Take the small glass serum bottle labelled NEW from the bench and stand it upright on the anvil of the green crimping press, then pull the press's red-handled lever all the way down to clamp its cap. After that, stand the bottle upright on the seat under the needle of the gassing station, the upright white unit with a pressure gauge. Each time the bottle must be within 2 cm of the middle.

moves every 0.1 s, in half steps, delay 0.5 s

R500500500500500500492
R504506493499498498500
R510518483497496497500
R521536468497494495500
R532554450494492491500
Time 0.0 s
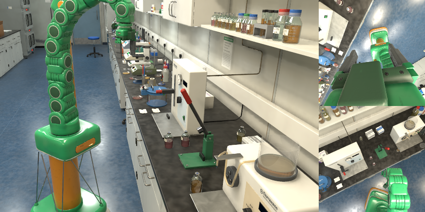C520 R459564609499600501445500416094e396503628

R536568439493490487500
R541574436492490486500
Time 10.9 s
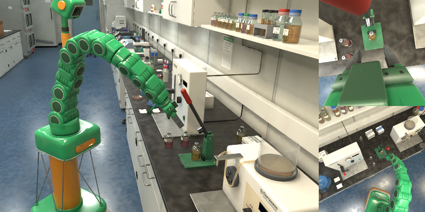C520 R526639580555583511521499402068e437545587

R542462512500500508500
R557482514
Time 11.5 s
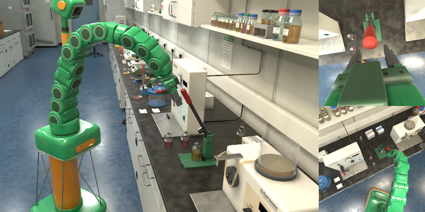C520 R525612579541591509521500402068e437531599

R504500501
R501500502500500500460
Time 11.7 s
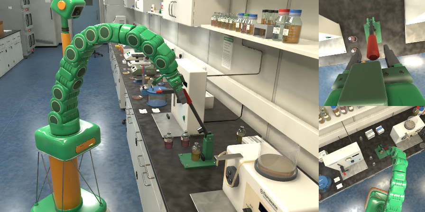C520 R531611581539591509522500402068e442532600

R501500502500500500460
R500500500500500500460
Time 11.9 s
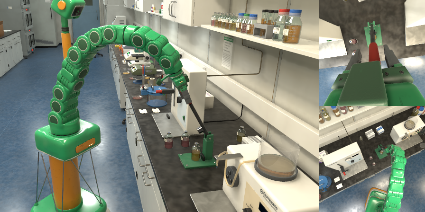C520 R535611582540591509522500402068e447534601

R500500500500500500460
R501498504500500500463
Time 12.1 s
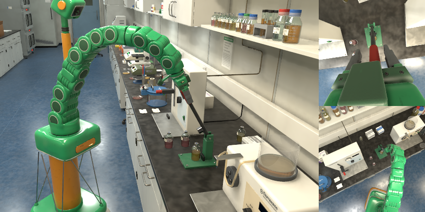C520 R536611582540591509522500402068e448534601

hold
hold
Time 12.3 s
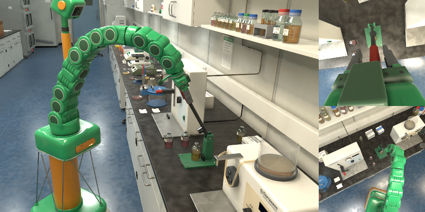C520 R536611582540591509522500402056e448534601

hold
R486508502
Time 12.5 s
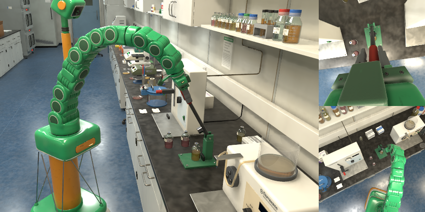C520 R536611581540591509522500402030e448534600

R472518495
R451534488
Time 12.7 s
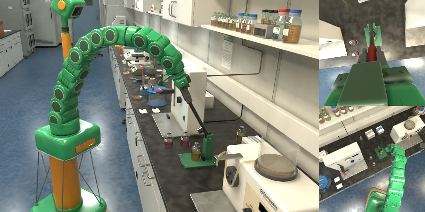C520 R537611581540591510522501402028e449535599

R436548486
R429562483
R432568485
R432578485
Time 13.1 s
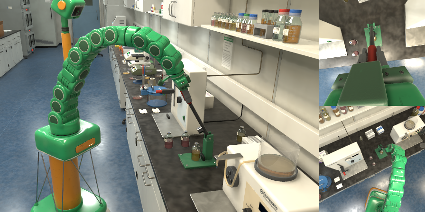C520 R536612581540591510522501402028e448535599

R434584484
R443588486
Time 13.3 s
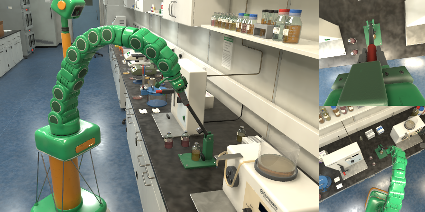C520 R531615580540591509522500402028e444534599

R449592486
R460596488
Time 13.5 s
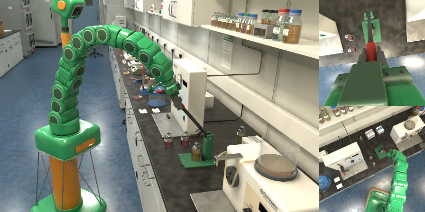C520 R524621578542590509521500402028e438534597

R466598490
R475596492
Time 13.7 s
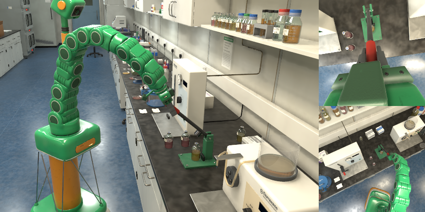C520 R517629577544589509522500402030e433536594

R484590494
R491572496
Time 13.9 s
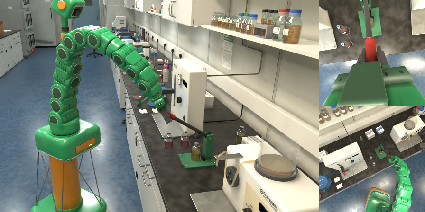C520 R511638576544590509521499402030e430539591

R497554497
R499542496
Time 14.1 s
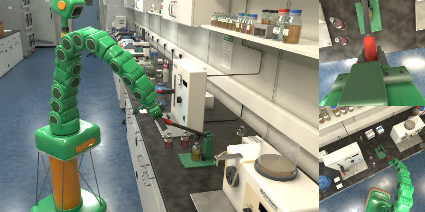C520 R506648575543590509521499402030e429543587

R503536497
R503532497
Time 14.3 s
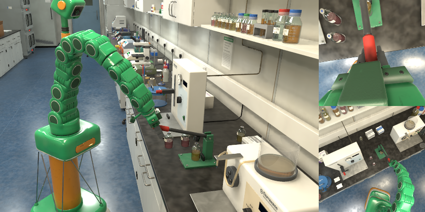C520 R503658574542590508521499402030e430548583

R503528497
R503518497
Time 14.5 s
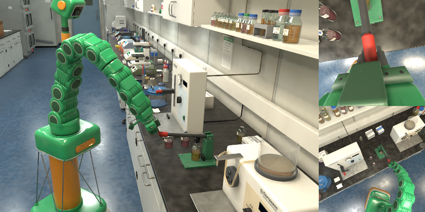C520 R502666574542590509521499402030e432553580

hold
hold
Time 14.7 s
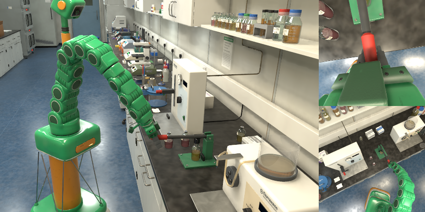C520 R501670574542590509521499402030e433556578

R503494497
R505476497
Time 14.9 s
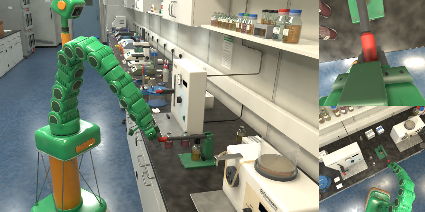C520 R501673574542590509521499402030e434558577

R508448498
R512422499e485452529
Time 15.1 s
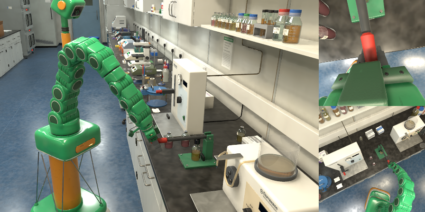C520 R501674574541591508521499402030e435559577

R518410499
R523406502
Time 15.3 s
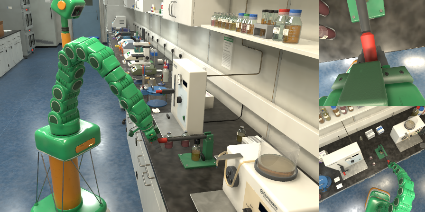C520 R501674574541591508521500402030e435558578

R532406502
R536408505
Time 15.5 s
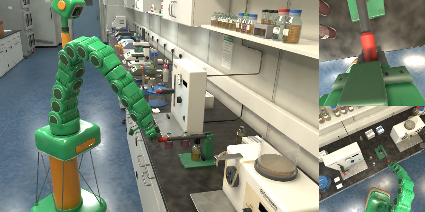C520 R501672574539592509521500402030e435557579

R543408505
R548412508
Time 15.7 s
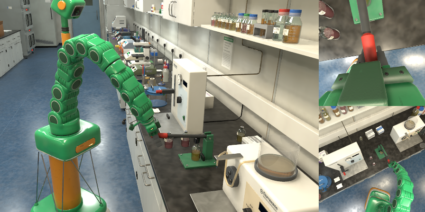C520 R501664574539592508521500402031e434551583

R554414511
R557420512
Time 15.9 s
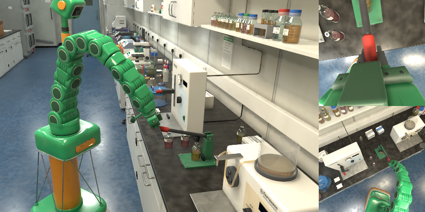C520 R503655574538592508521500402030e433545588

R563424512
R561430513
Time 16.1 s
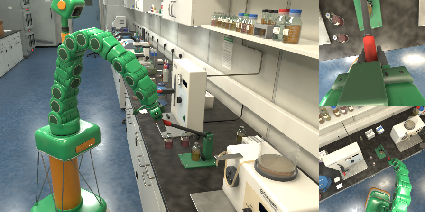C520 R507645575538592508521500402030e433541592

R553444511
R542456510
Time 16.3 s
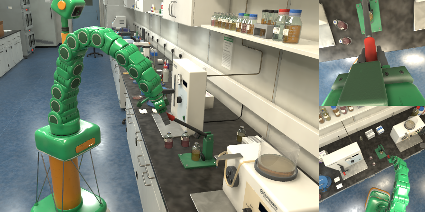C520 R513634576537593508521500402030e436536596

R529468507
R520474505499500496540
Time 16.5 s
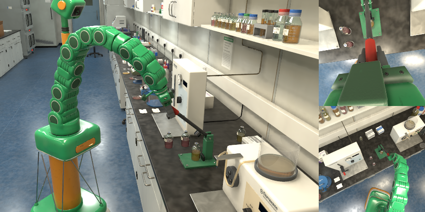C520 R518628577538592509522500402030e437535597

R511480503499500496540
R504490501499500498540
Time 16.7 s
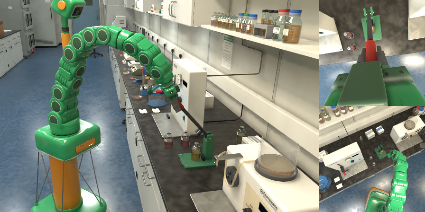C520 R525621578538592509521501402030e441534598

R500498500499500498531
R500500500
